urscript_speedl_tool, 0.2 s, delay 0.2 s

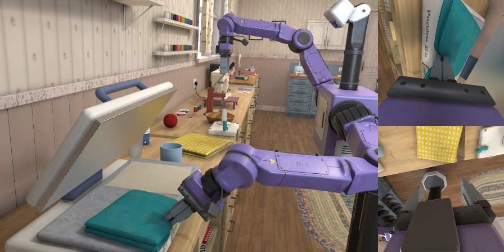R 170 115 1562, 0 100 0, 24 0 97, 94. L -27 389 689, -69 70 17, -68 -71 17, 5. Camera 505, 1 24 97, 100 -4 0

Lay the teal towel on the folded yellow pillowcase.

speedl(in_tool([0.000, 0.001, 0.000, 0.00, 0.00, 0.00]), a=5) # right
rq_move(0) # right
speedl(in_tool([0.004, 0.158, -0.091, -0.10, 0.01, 0.00]), a=5) # left
rq_move(240) # left
